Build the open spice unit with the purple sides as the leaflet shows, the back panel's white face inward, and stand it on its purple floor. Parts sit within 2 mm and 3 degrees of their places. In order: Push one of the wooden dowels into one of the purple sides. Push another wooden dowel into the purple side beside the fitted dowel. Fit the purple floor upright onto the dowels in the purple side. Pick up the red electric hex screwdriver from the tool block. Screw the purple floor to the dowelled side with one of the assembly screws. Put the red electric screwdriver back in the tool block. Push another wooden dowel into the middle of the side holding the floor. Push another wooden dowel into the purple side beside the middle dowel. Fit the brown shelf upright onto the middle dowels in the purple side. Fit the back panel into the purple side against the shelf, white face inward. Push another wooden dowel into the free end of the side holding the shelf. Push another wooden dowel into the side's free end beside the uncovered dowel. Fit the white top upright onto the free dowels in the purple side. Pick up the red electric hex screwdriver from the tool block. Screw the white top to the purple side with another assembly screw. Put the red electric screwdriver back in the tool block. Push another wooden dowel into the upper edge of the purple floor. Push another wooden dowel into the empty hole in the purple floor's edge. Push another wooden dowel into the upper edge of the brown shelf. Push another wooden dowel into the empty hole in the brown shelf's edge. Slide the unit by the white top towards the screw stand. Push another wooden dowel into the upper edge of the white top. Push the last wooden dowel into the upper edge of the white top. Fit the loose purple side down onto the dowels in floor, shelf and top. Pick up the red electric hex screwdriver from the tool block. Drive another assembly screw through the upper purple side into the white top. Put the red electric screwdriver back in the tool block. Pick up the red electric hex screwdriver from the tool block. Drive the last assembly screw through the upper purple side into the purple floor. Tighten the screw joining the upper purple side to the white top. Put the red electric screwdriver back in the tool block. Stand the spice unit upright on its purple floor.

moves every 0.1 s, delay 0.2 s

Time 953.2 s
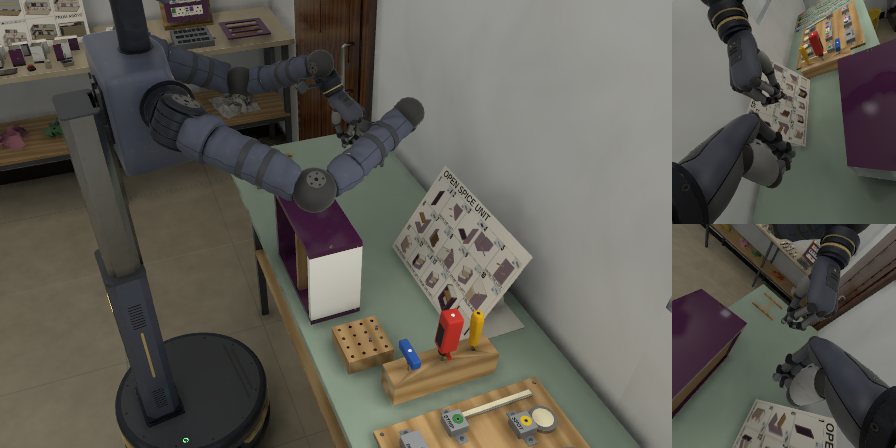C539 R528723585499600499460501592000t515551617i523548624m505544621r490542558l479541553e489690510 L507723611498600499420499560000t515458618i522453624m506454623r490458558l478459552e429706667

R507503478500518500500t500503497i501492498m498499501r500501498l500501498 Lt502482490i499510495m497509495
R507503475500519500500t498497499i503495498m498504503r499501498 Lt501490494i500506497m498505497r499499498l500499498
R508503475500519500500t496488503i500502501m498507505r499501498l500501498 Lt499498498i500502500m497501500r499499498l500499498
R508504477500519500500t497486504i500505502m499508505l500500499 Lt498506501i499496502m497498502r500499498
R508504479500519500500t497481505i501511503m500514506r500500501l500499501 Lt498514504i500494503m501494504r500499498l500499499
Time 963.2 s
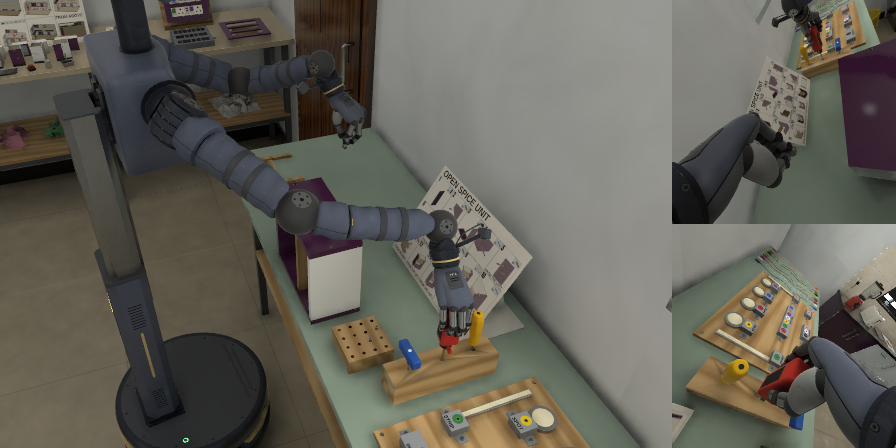C539 R568756479500600500528500404034t518521624i515571625m503570625r487568621l472566609e481695497 L507723612498600499420498560000t515459618i525452625m504453624r490456554l478457549e429706667

R491471508500494500500 Lt503478492i498509496m500512492r500502505l501502504
R481488515500487500500 Lt506461480i494518490m498521486r500501502l501501502
R473498520500483500500 Lt507462476i493519488m496520485r500500499l501500500
R472499521501483500500t500551475 Lt505470482i495513492m495515489r500499497l500499498
R472499521501483501500 Lt504478487i498510495m496512492
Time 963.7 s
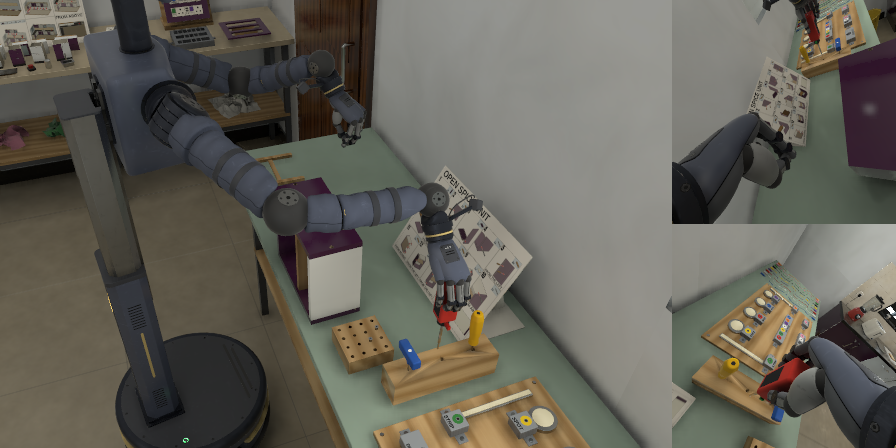C539 R563742483500600499540499408035t518521624i521571626m504570626r488569621l472566609e476687486 L508723612498600499420499560000t514457618i523456623m507453623r490458559l478460553e429706667

R473499522500482501500 Lt503485492i500507497m497509495r500499498l500499498
R473500522500482500500 Lt502493496i502504499m496504498r499499498l500499498
R473500522501482500500 Lt501501499i504500500m496501500r499499498
R473499521501482501500 Lt499509501i501494502m497497502r500499498l500499498
R473499521500483501500 Lt499512503i502494502m500495503r500499500l500499500
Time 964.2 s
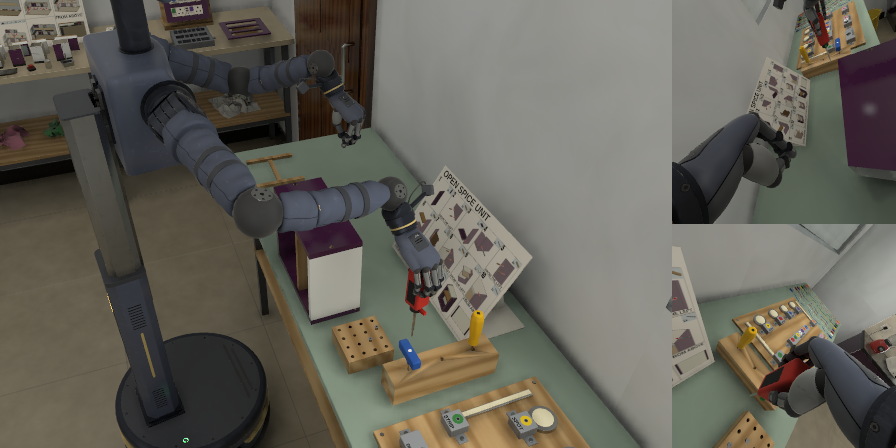C539 R548742495501600500567499426035t516521624i521571626m504571626r488570621l472566609e464677473 L507723612498600499420499560000t515457618i525454624m506452624r490457555l478458550e429706667

R473499521500483500500 Lm501496502r500501502l501501502
R473499521500482500500 Lt501491498i498506499m500505497r500502504l501502504
R474501520500483500500 Lt505469486i494517492m499516489r500502504
R476505519501484501500t501551475 Lt507457475i492523487m498522484r500500501l501501501
R484511513501489501500 Lt506467479m498517487r500499499l500499499
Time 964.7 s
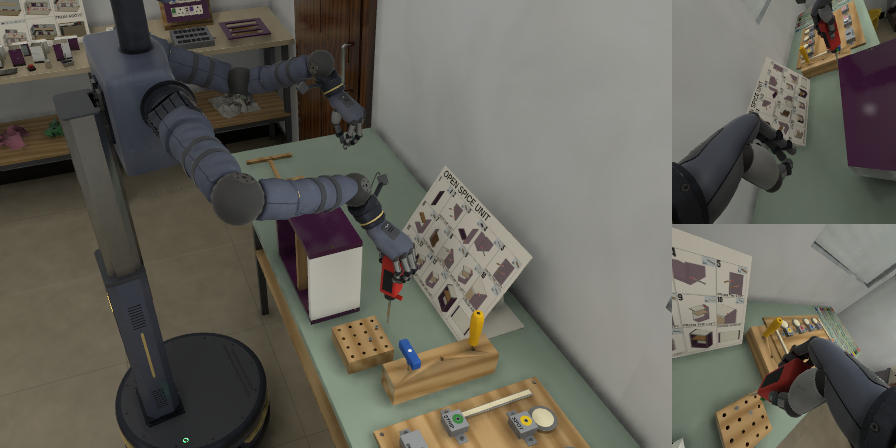C539 R535743505500600500586499449035t516521624i521571626m504571626r488570621l472566609e456665467 L507723612498600499420499560002t514466620i526449626m504450626r490457556l478458551e429706667

R493516506 Lt505474484i499515491m496512491r500499497l500499498
R499513501 Lt503482489i499510495m497509494l500499498
R501505500 Lt501490494i500505498m497505498r500499498l500499498
Lt499497498i500501500m496502500r500499498l500499498
Lt498506501i500495502m497498502r500499498
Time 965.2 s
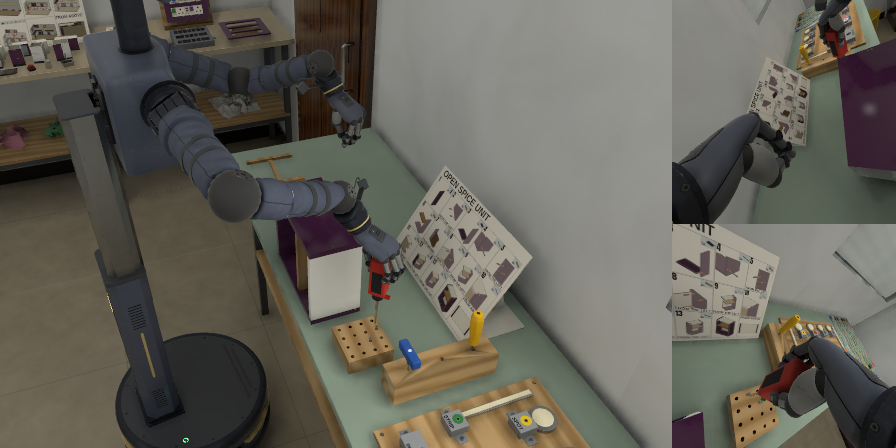C539 R528749510500600500593501463035t515521624i521571626m504571626r488571622l472566609e455663466 L507723612498600499420499560000t515457618i525455623m507453623r490457556l478458551e429706667

Lt498513504i501493503m501494504l500499499
Li501495502r500500501l501501501
Lt501493498i498505498m500504497r500502504l501502504
Lt505470486i494517492m499516489
Lt508458474i492523486m499522483l501501502
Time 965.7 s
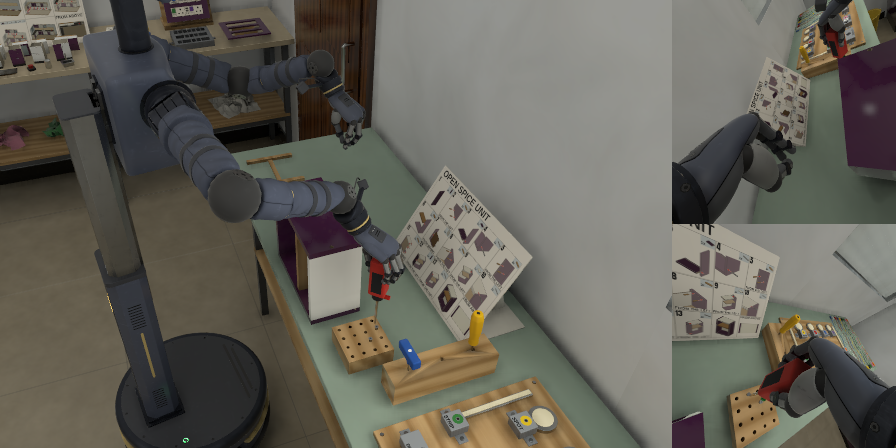C539 R528749510500600501593501463035t515521624i521571626m504571626r488571622l472566609e455663466 L507723612498600499420499560004t513467620i525448626m504449627r490456555l478458550e429706667

Lt506468480i495518489m498517488r499499499l500499499
Lt504475485i498515492m497513491r500499497l500499498
Lt502482490i499509496m497509495
Lt501490494i500506498m497506497r500499498l500499498
R500500500 Lt499497498i501502500m497502500r499499498l500499498
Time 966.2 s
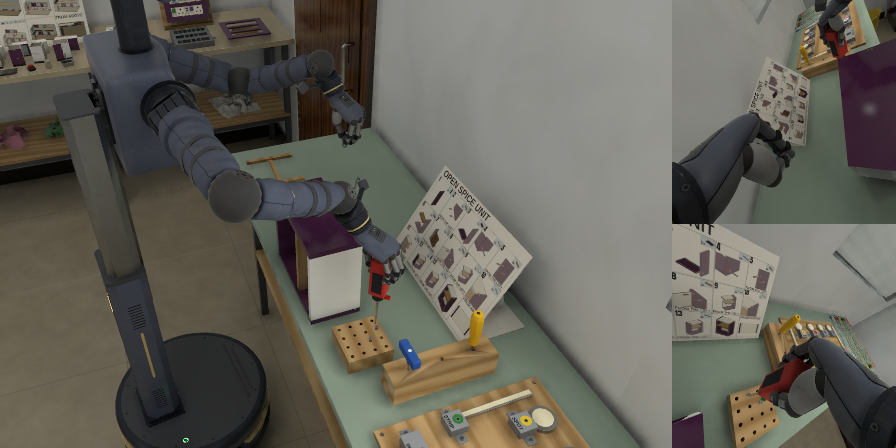C539 R528749510499600501593501463035t515521624i521571626m504571626r488571622l472566609e455663466 L507723612498600499420499560000t515456618i522453624m507454623r490457556l478458551e429706667

R502501499 Lt498506501i500496502m498498502r499499498
R502502499 Lt498514504i500494502m502494504r500499499
R500501500 Lr500500502l501501502
R499500500 Lt499503502i499499500m500499500r500501504l501502504
R499500500 Lt503478492i496511495m500511492r500502505l501502504
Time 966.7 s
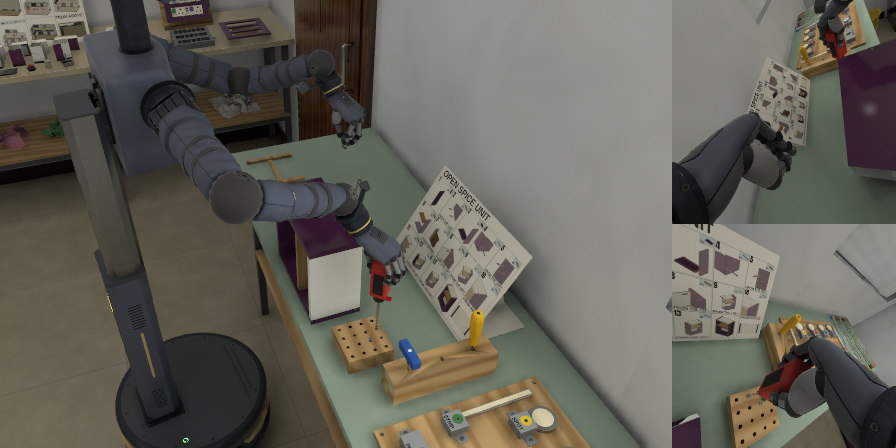C539 R529750510499600501593501463035t515521624i521571626m504571626r488571622l472566609e456664467 L507723612498600499420499560000t514464620i525450626m505451626r490456554l478457549e429706667

R499501500 Lt507460479i494520489m498520485r500501503
Lt507461475i494518488m498519485r500500499l501500500
R500501501 Lt506470481i496514491m498515490l500499498
R500501501 Lt504478487i498511494m497511493r500499497
R499502500 Lt502485492i499507497m498508496l500499498
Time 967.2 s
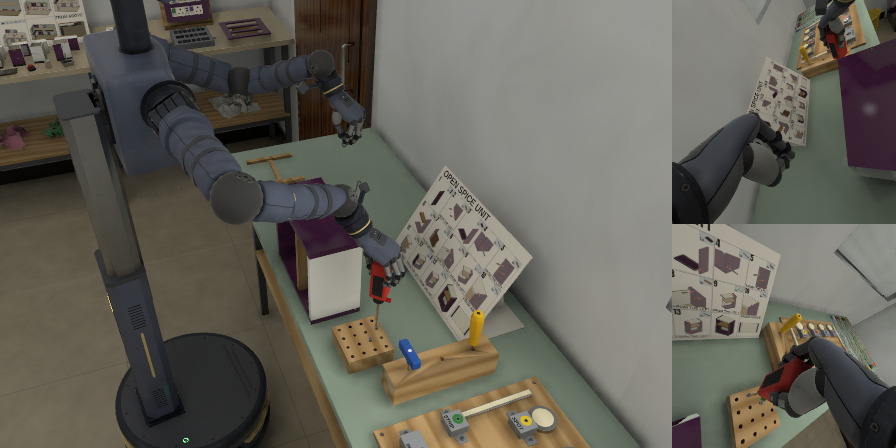C539 R529751510499600501593501463035t515521624i521571626m504571626r488571622l472566609e456665467 L507723612498600499420499560000t514457619i522455623m506454623r490458558l479459553e429706667

R499502500 Lt501493496i502504499m497503499r500499498l500499498
R499503501 Lt500501499i503500501m497499501r500499498
R499504501 Lt498509502i502495502m497495503r500499498l500499498
R500504500 Lt498512502i501494502m500495503r500499500l501500500
R500504499 Lt499510502r500501503l501501502
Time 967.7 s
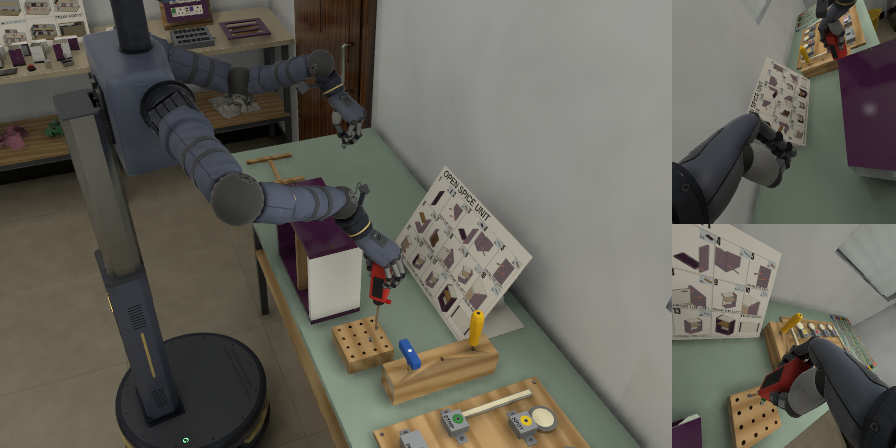C539 R529752510500600500593500463035t515521624i521571626m504571626r488571622l472566609e456666467 L507723612498600499420499560000t515458618i525452625m504453624r490456554l478458550e429706667

R500504498500500500500 Lt501490497i498505498m500506497r500502505l501502504
Lt505469486i494517492m499516489
Rt503550476m501482492r500492498 Lt508457475i492523486m498522483r500500501
R499504500 Lt506468480i496519489m498517487r499499498l500499499
R499504501 Lt504475485i500516491m497513491l500499498
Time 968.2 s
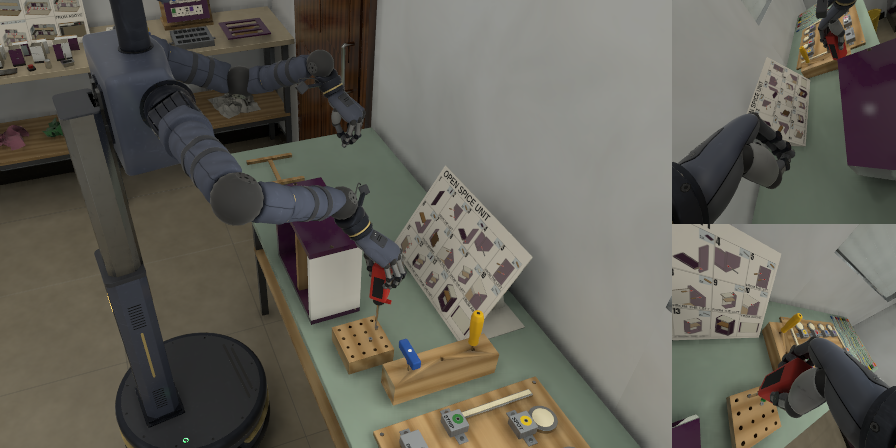C539 R529752510500600500593500463035t514521624i521571626m504571626r488571622l472566609e456666467 L507723612498600499420499560000t514458618i520453624m506454623r490458559l478459553e429706667

Lt502483490i499510495m497509494r500499498
R499504501 Lt501490494i501507497m497506497r500499498l500499498
R499504501 Lt499498498i501502500m496502500r500499498
Lt498506501i500496502m498498502r500499498l500499498
R500504499 Lt498514504i500493503m502493504r500499498
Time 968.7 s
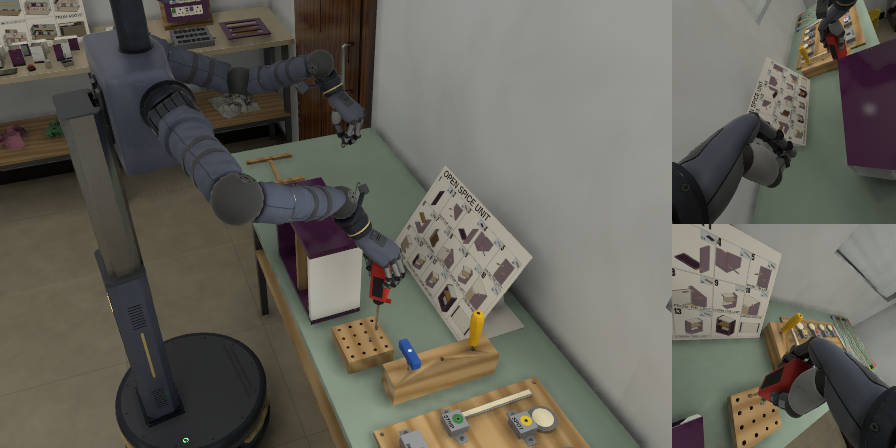C539 R529752510500600500593500463035t514521624i521570626m505571625r488571622l472566609e456666467 L507723612498600499420499560000t516456618i525454624m507453623r490457556l478458551e429706667

R500505498 Lm502494503r500501501l501501501
Lt500503502i499500500m501499500r500502503l501502503
R500502498 Lt503478492i496512495m500511493r500502505l501502504
R500497499 Lt507461479i494521488m498520485r500501503
R500491499 Lt507461476i494521487m499520485r500499500l500500501
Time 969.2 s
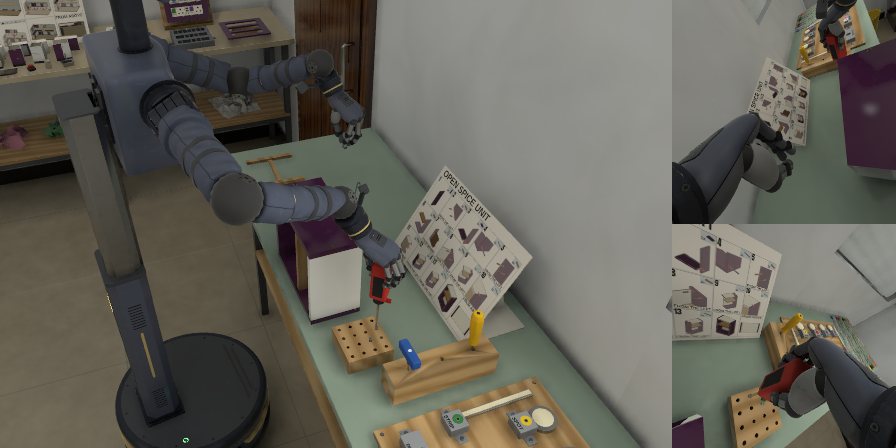C539 R529752510500600501593500463035t514521624i521570626m505571625r488571622l472566609e456666467 L507723612498600499420499560001t513466620i524450626m505450625r490458556l478459551e429706667

R500485500 Lt505472483i495516490m499515490r500499497l500499498
R499480501 Lt503480488i498513493m498511493
R498478501t504551476i499470488m500482493 Lt501487492i499509496m498508496l500499498
R499478501 Lt500495496i501505498m498504498r499499498l500499498
R500479500 Lt498502499i503502500m497499501r499499498
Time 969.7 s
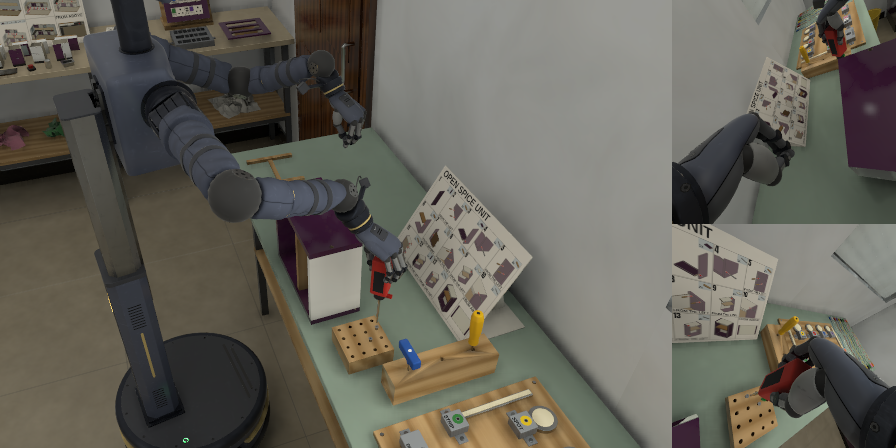C539 R529746510500600500593500463035t514521624i521570626m505571625r488571622l472566609e455663466 L507723612498600499420499560000t515455618i521451624m507454622r490457556l478458551e429706667

R500480500 Lt497510502i500495502m497495503r500499498l500499498
R500480500 Lt498512503i501494502m500494503r500499500l500500501
R499486500 Lm501495503r500501503l501501503
R499493501 Lt501491497i498506498m500505497r500502505l501502504
Lt504470487i494517492m499516490
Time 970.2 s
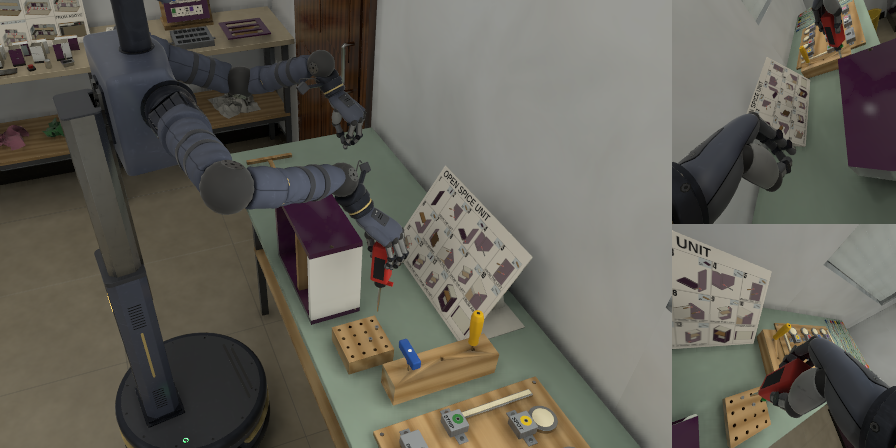C539 R529736510500600500593500463035t514521624i519571625m504571625r487571621l472566609e452658465 L507723612498600499420499560001t514465620i526448626m504450625r490456554l477457549e429706667

Lt507458476i492524487m498522484r500500501
Lt506468480i495519488m498517487r500499498l500499499
Lt504475485i499516491m497513491l500499498
Lt502482490i499511495m497510494r500499498
Lt501490494i500506498m497506497r500499498l500499498
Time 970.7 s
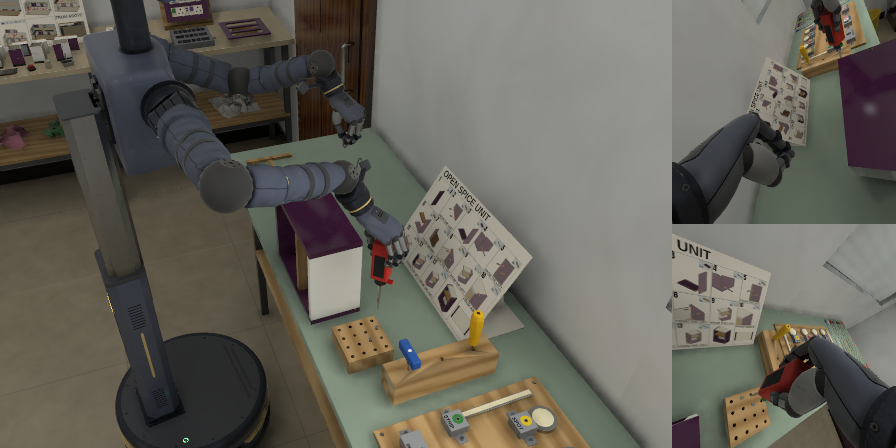C539 R529735510500600500593500463035t514521624i519571625m504571625r487571621l472566609e452657465 L507723612498600499420499560000t515456618i522453624m506454623r490457557l478459552e429706667

Lt499498498i499501500m497502499r500499498l500499498
R498498500 Lt498506501i499496501m498499501r500499498
Lt498514504i500494502m502494504r499499498l500499499
Lr500501501l501501501
R499499501 Lt499505502i500500501m501498501r500502503l501502503
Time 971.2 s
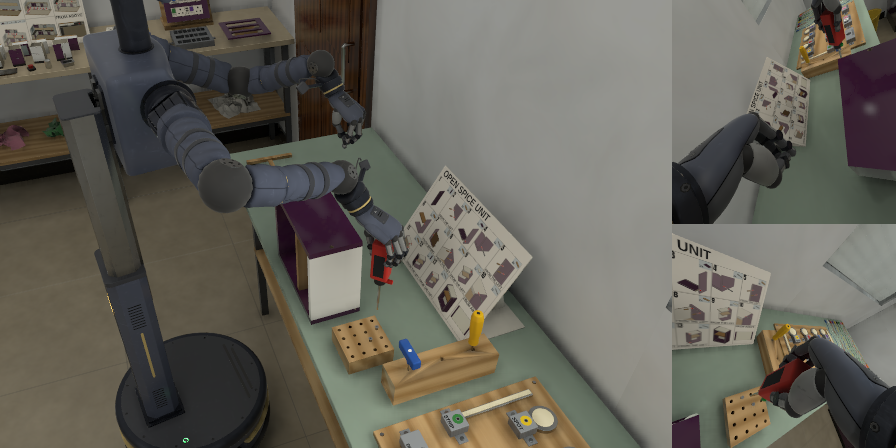C539 R528735510500600500593500463035t514521624i519571625m504571625r487571621l472566609e452657465 L507723612498600499420499560000t515457617i525451625m504454623r490456554l478457549e429706667

Lt502479492i496512495m500511493r500502505l501502504
R499499501500497500500 Lt506461479i493522488m498519486r500501503
R499501501500490499500e493496497 Lt506462476i493521487m497519485r500499500l501500500
R498502500500484499500 Lt505470482i496514491m496515489r500499497l500499498
R498502500501482499500 Lt504478487i498510494m497512492
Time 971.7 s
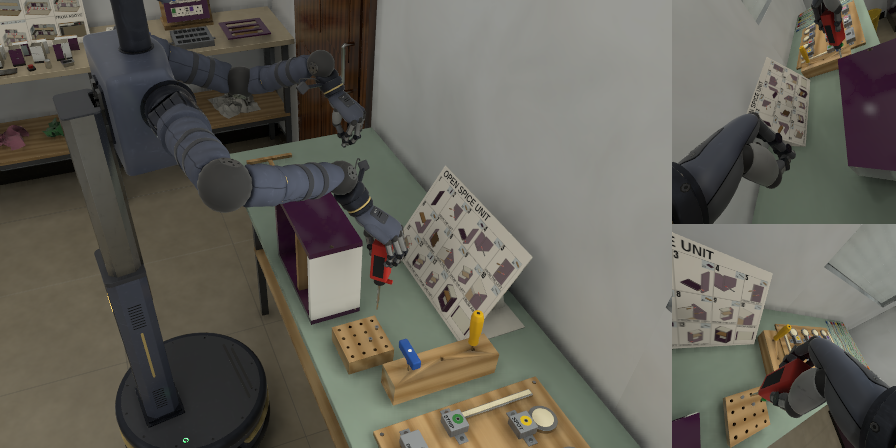C539 R528736510500600500594500467035t514521624i519571625m504571625r487571621l472566609e452657465 L507723612498600499420499560000t514458618i522456623m507453623r490458559l478459553e429706667

R498503500500483500500 Lt502486492i500506497m498509495r500499498l500499498
R498503501500483500500 Lt501493496i502504499m497504498r500499498l500499498
R498503501500482500500 Lt500502499i503500501m497501500r500499498
R498503501500482500500 Lt499510502i501494502m498497502r499499498l500499498
R498503500500482500500 Lt499512503i501493502m500496503r499500500l500500501
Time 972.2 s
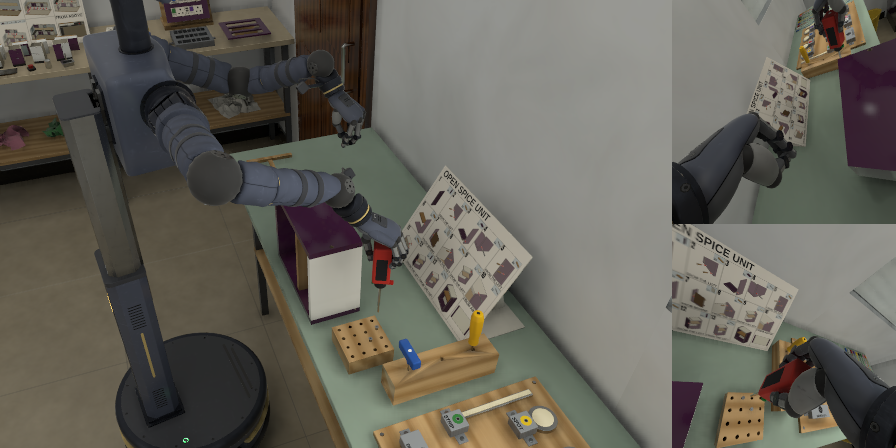C539 R528738510501600501600499499035t514521624i519571625m504571625r487571621l472566609e448652464 L507723612498600499420499560000t514457618i525455624m505452624r490456555l478458550e429706667

R498503500500482500500 Lt500506502i500498501m500498502r500501503l501501503
R497503500500482500500 Lt503481493i497508496m499510494r500502504l501502504
R497503500500482500500 Lt506462480i494517490m498520486
R499502500500483500500 Lt507461477i493519488m500520485r500500501l501500501
R499503500500483500500 Lt505474484i495515491m500512491r500499498l500499498
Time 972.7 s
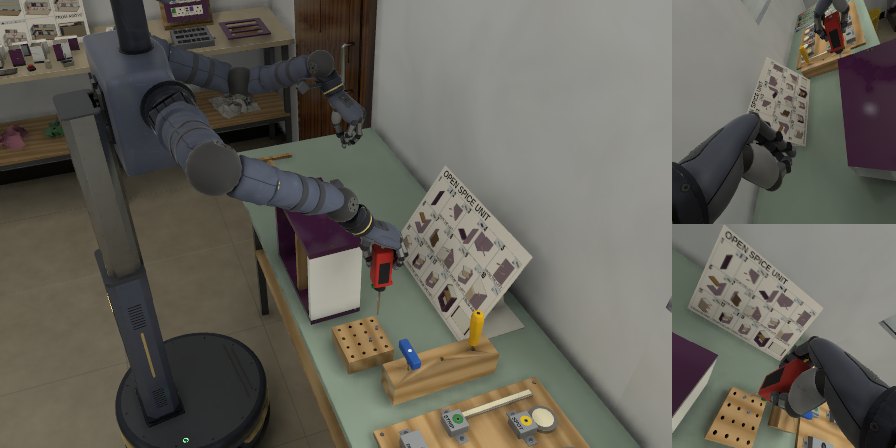C539 R527740510500600501596500529035t514521624i519571625m504571625r487571621l472566609e448648465 L507723612498600499420499560000t514463619i524453624m503452625r490457557l478458551e429706667

R499503500500483500500 Lt502483490i497513494m498510494
R498503500500483500500 Lt501490494i498510496m498506496r500499498
R498503500500482499500 Lt499497497i501507498m498502499r500499498l500499498
R497503500500481499500 Lt497504500i502504499m498497502r500499498
R498503500500481500500 Lt496512503i499497501m498493504r500499498l500499498
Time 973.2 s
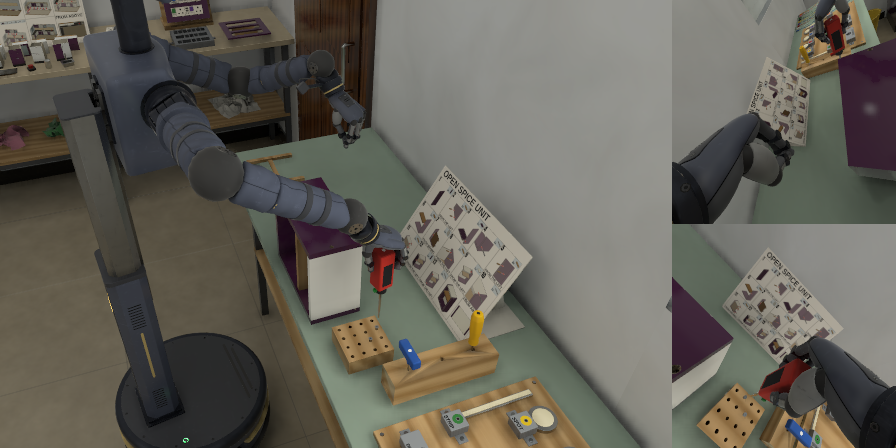C539 R526743510499600501580500560035t514521624i519571625m504571625r487571621l472566609e448650465 L507723612498600499420499560000t517454617i524451625m507456622r490457556l478458550e429706667

R498503500500482500500t503550476i501469488r499493498 Lt497514503i500495501m500492504r499500500l500500501
R498503500500482500500 Lt497512503i501496501r500501503l501502503
R499503500499482500500 Lt500494498i499504499m500504498r500502504l501502504
R499503500500482500500i505467487 Lt504471488i496513494m499515491r500502504l501502503
R498503499500482500500 Lt507457475i493521487m498523483r500500501l501500501
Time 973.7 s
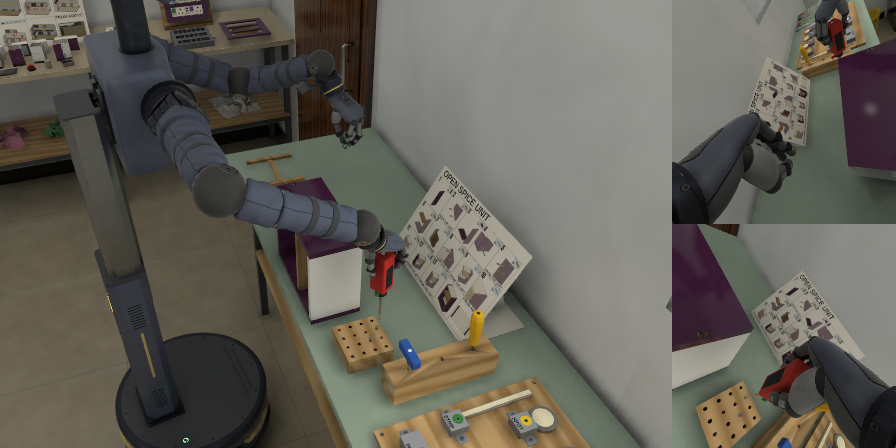C539 R526745510499600502556499583035t514521624i515571625m503570625r486570621l472566609e449659464 L507723612498600499420499560002t513467619i524451625m505449626r490457556l478458551e429706667

R498503499500484500500 Lt506466479i494515490m497518486r500499499l500499499
R499504500500491500500 Lt504474484i496509494m496514490r500499497l500499498
R500504500 Lt502481489i498507496m497510493
R499502500 Lt501489493i501506498m497507496r500499498l500499498
R499500500499500499500 Lt500497497i502502500m496503499r500499498l500499498
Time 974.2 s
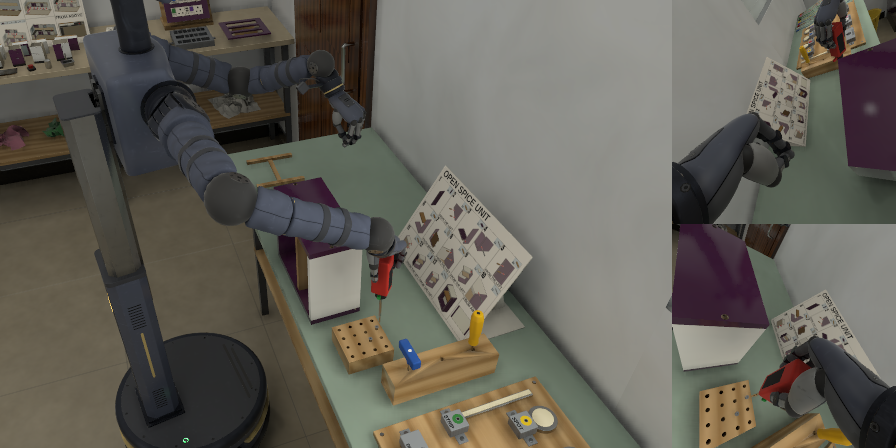C539 R525747509498600502533499594035t514521624i517571625m503571625r486570621l472566609e453664465 L507723612498600499420499560000t514456618i521454623m507453623r490457557l478458552e429706667

Lt498506501i500495502m498500502r500499498
Lt498514504i501493503m502494504r500499498l500499499
Lm502495503r500500501l501501501
Rt502551476i502468487r501495499 Lt499506503i500498501m501498501r500501503l501502503
Lt503481493i496511495m500510493r500502505l501502504
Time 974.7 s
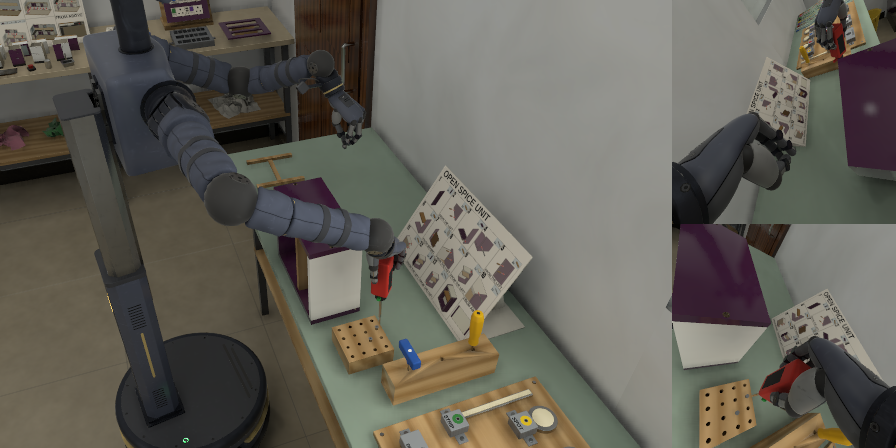C539 R525748509499600501533500594035t514521624i517571625m503571625r486570621l472566609e454664466 L507723612498600499420499560000t513463619i525449626m504451626r490456554l477457549e429706667

Ri499471489 Lt506462481i493521489m498519486r500501503
Ri492495498m500478491r502490497 Lt508460476i492522487m499520485r499500500l500500501
Rt506546478i494506503m501474490r503486496 Lt505472483i495515491m499515490r500499497l500499498
Rt508544478i496499500m502473489 Lt503479487i497513493m498512492
Rt508542479i496491497r503486496 Lt501487492i499509496m498508495
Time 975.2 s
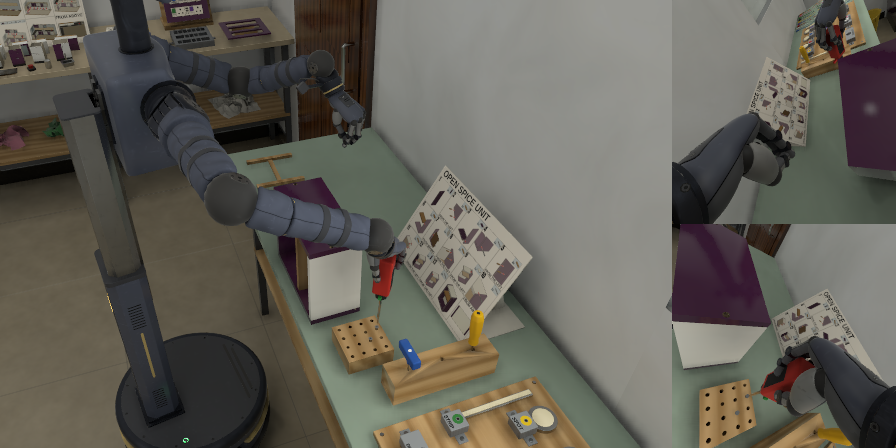C539 R525748509499600501533500594025t509525623i525555621m503576626r484577622l472566609e454664466 L507723612498600499420499560000t515454618i522454624m506454622r490458558l478459553e429706667

Lt500494495i500505498m498504498r500499498l500499498
R497500500 Lt498501499i501501500m497500501r499499498
R496502499i497489496 Lt497510502i500495502m497496503r499499498l500499498
R497503499 Lt497513503i501494502m500494503r499500500l501500500
R499502500 Lt498511503r500501502l501501503
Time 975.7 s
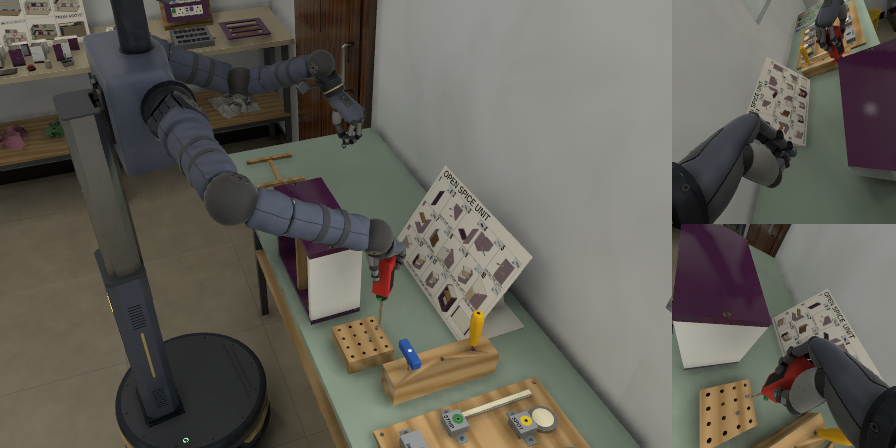C539 R525749509499600501533500594026t511527623i524559623m500577627r484576622l472566609e453664466 L507723612498600499420499560000t515456617i525453624m504454623r490456554l478457549e429706667

Lt500493499i498504499m500504498r500502504l501502504
R499500501 Lt504471488i494515493m499515491r500502504l501502504
R499501500t508542479m505471488 Lt507457475i492524487m498522484r500500502l501501502
R499501500 Lt506466478i494518489m498518486r500499499l500499499
R500501500 Lt504474484i496512493m496514490r500499497l500499498
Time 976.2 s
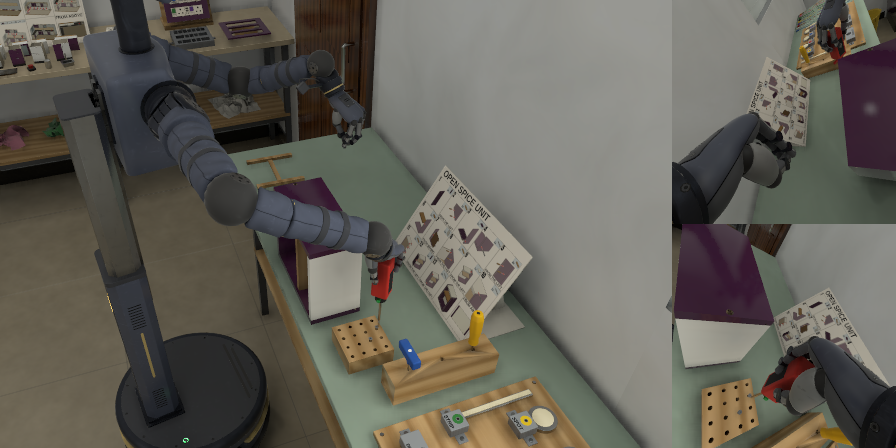C539 R524750509499600501533500594025t511527623i524559623m500577626r484576622l472565609e453664466 L507723612498600499420499560000t514458618i524453624m505453624r490458558l478459552e429706667

R500501501 Lt503481488i498510495m497511493
R499502501 Lt501489493i500506497m497507496r500499498l500499498
R499502500 Lt500496497i504504499m497503499r500499498l500499498
R499501500 Lt500504500i507499501m499499501r500499498
R499501500 Lt499512503i503494502m502494503r500499498l500499499
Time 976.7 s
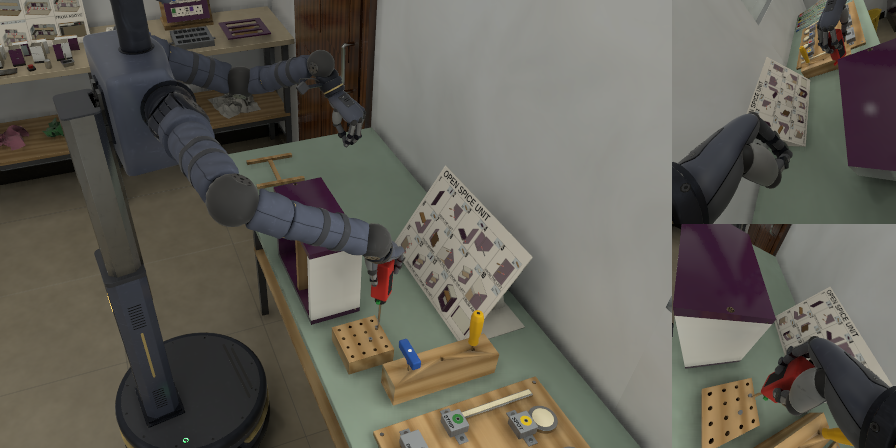C539 R524752509499600501533500594025t512527623i524559623m502577626r485576621l472565609e454665466 L507723612498600499420499560000t513457618i518452624m505453623r490457556l478458551e429706667

R500501500t508542479i496488496 Lm501495503r500500501l501501501
Lt500506503i500498501m501498501r500501503l501502503
R500501500 Lt503481494i497510496m500510494r500502505l501502504
Lt506462481i493521489m499520486r500501503
R499501500 Lt507460475i492522487m499521485r500500501l501500500
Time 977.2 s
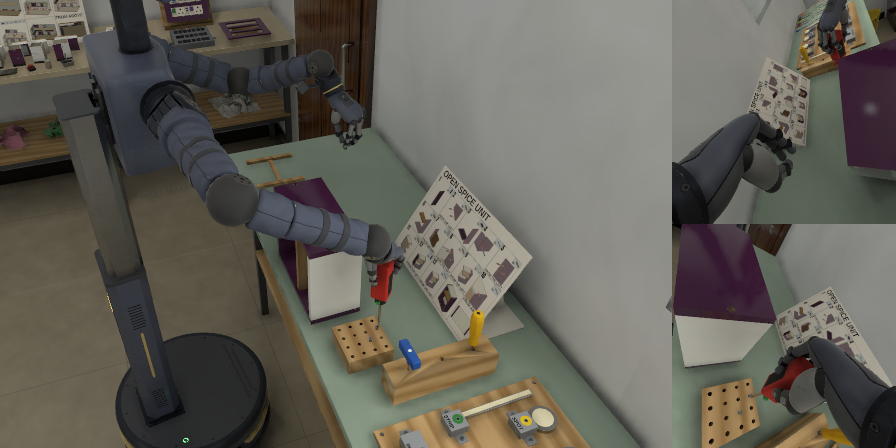C539 R524752509499600501533500594025t512527623i524559623m502576626r485575621l472565609e454665466 L507723612498600499420499560003t513466620i525448626m505449626r490457556l478459551e429706667

R499501499 Lt505472482i495515491m499515489r500499497l500499498
Rt509542479i496488495m503471487r504487497 Lt503480488i497512494m498512493
R501501499 Lt501487492i499509496m498508495l500499498
R501502499 Lt500494496i501506499m498504499r500499498l500499498
R500503500 Lt498501499i501502500m497500501r500499498
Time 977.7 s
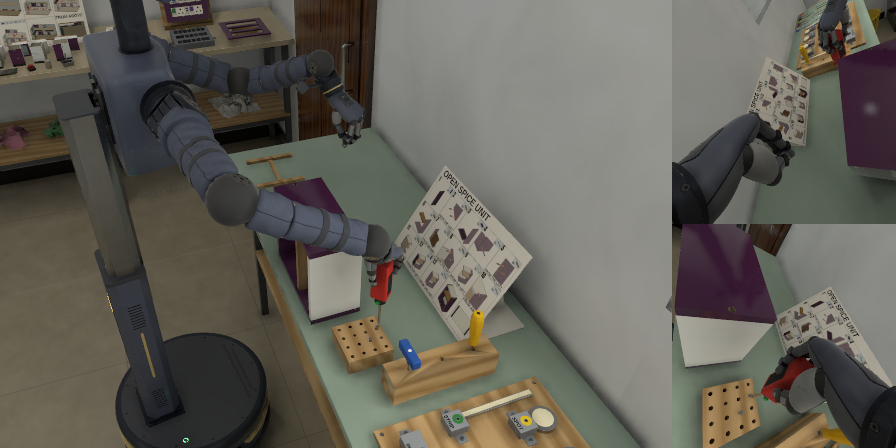C539 R524752509499600501533500594025t513527624i523559623m503576626r486575621l472565609e454665466 L507723612498600499420499560000t515455618i521452624m507455622r490457556l478458551e429706667

Lt497510502i500495502m497496503r499499498l500499498
Lt497513503i500494502m500494503r499500500l500500501
Rt510543478m502471487 Lr500501502l501501503
R500497501 Lt500493498i499504499m500503498r500502504l501502504
Lt504471488i495515493m499515491r500501504l501502503
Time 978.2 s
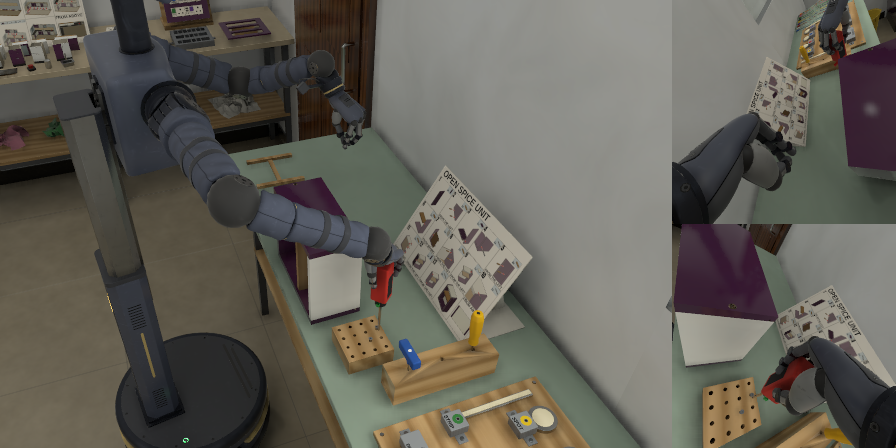C539 R524754509499600501533500594026t513527624i523559623m503576626r486574621l471565609e454666466 L507723612498600499420499560000t513465620i525450626m504450625r490456554l477457549e429706667

Lt508457475i492522487m498522484r500500502l501501501
R500498501t506546477i497482494m505468487l501499500 Lt506466479i494516490m498518487r500499499l500499499
Rl501496500 Lt504473484i496509494m496514490r500499498l500499498
Lt503481488i498507496m497511493r500499498
Rt507549474i497485494m497469486 Lt502489493i501505498m497507496r500499498l500499498
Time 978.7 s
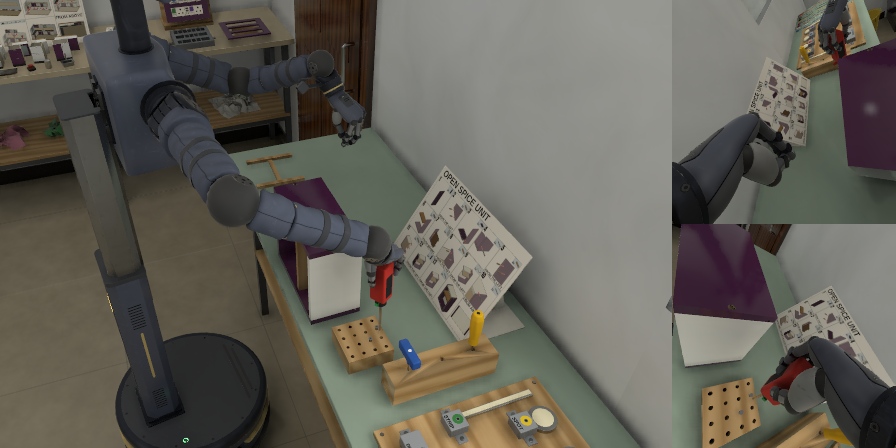C539 R524753509499600501533500594026t516526624i523559624m506575626r487571621l472565609e454666466 L507723612498600499420499560000t514456618i522456623m506453623r490457558l478459552e429706667

Rt509551473i498487494m496470487l502496499 Lt501497497i502501500m496504498r500499498l500499498
Lt499505501i501495502m498500501r500499498
R500494500 Lt498514504i501492503m502494504r500499498l500499499
R500490500t501547475i498484493m507470486r501494499l501499500 Lm502495503r500501501l501500501
R499487500t497545476i498482493 Lt499507503i500498501m501498501r500502503l501501503
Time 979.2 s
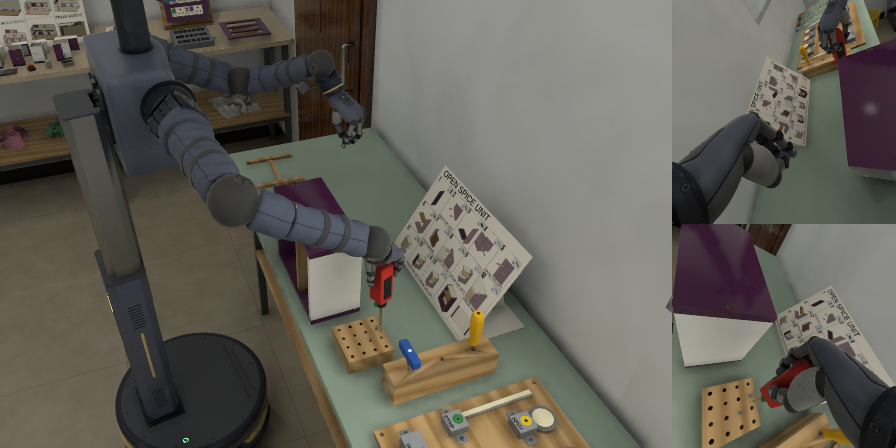C539 R524753509499600501533500594023t522528624i522559624m498572625r487566619l473560609e454666466 L507723612498600499420499560000t514456617i525453625m503453624r490456555l478458549e429706667

R498487500t495545476r502496499 Lt503481493i496512495m500511493r500502504l501502504
R497490500502500501500t494545476r502495499 Lt507462481i493521489m499520486
R496495500504500502500 Lt508460475i492522487m500520485r499500500l500500501
R496500499503500502500t493545475 Lt505473483i495515491m500514490r500499498l500499498
R498502499 Lt503482489i497514493m499511493
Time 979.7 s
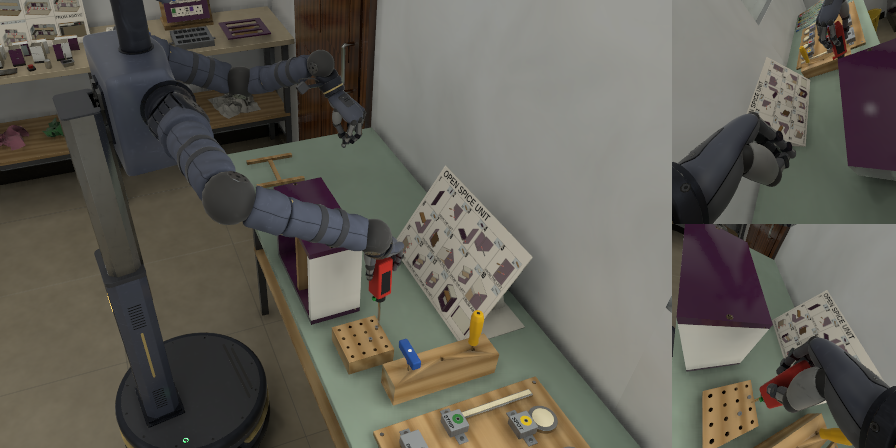C539 R524748509498600503533498594022t523528624i521560624m497571625r486564620l473559609e453664465 L507723612498600499420499560000t515453617i523454624m504455622r490458558l478459553e429706667

R499503500 Lt501489493i499510496m498507496r500499498
R500502500t492546475i499483493r502494498 Lt500496496i501507498m498503498r500499498l500499498
Lt497503499i501503499m497499501r500499498
R499499501 Lt496511502i499496501m498495503r500499498l500499498
R499499501 Lt497513504i500494502m500493505l501500500
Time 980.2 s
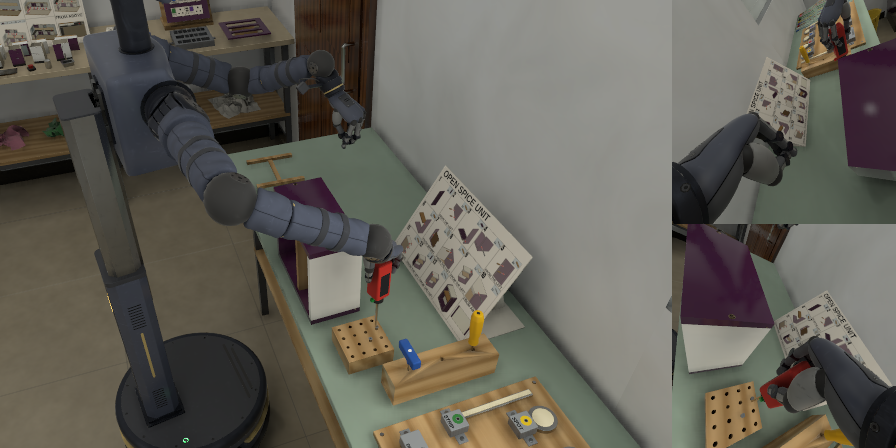C539 R523749509496600505533497594023t521527624i520559624m497571625r486565620l473559609e453664465 L507723612498600499420499560000t516454617i526453625m505456622r490457555l478458550e429706667

Lm501493504r500501502l501501502
Rt493547474i500484493 Lt499504502i501497501m501499501r500502504l501502504
Lt503480493i497510496m500510493r500502505l501502504
Lt506462481i493520490m498520486r500501503
R499499500 Lt507460475i492521487m499520484r499500500l501500500
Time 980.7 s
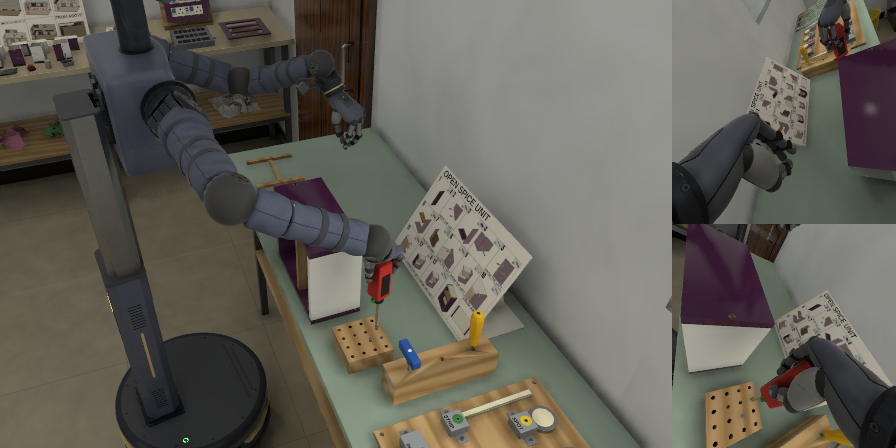C539 R523750509496600505533497594023t520527624i520559624m496571625r486565620l473559609e453664465 L507723612498600499420499560001t513466620i526449626m505450626r490458557l478459552e429706667

Lt505472483i495515491m500515490r500499497l500499498
Lt503481488i497513493m498512492
R500499500 Lt501488493i499510496m498508496l500499498
Ri500486495m508471487 Lt500495496i501507498m498504498r500499498l500499498
R500495500t492544477i500488496m509474490r503493498l499500500 Lt497502499i502504499m497500501r499499498
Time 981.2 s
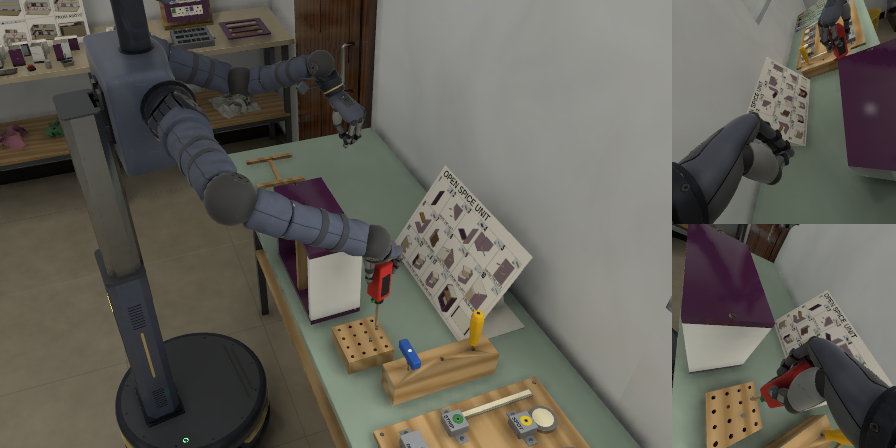C539 R523750509496600505533497594023t519527624i520558624m497571625r486565621l473560609e453664465 L507723612498600499420499560000t516453618i521450625m506455622r490457556l478458551e429706667

R500482500500501500500t490539482i500492498m509476491r503494499 Lt496511502i499496502m498496503r499499498l500499498
R504471498500504500500t489534485i499494498m508477491r503494498 Lt497514504i500494502m501494504l500499500
R512469492500510500500t491533487i499499500m503479493r501493498 Lt497512503r500501502l501501502
R518472488500515500500t494533488i499503501m502481493r500493498l502495499 Lt499504502i500499500m500499500r500501504l501502504
R522475486500518499500t496531489i500504501m502479492r500493498l503495499 Lt503479492i496512495m499510493r500502505l501502504
